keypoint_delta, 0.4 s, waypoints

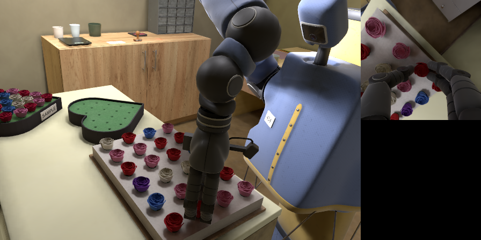R 74 407 444, 0 100 -2, -24 -2 -97, 29, tips 0 -27 176, 15 24 178, -15 25 178. Base. Camera 1256, 3 44 90, 100 -8 0

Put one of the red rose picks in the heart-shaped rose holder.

R500478500497500486504501515t500507498i500495499m500494498 B500500500
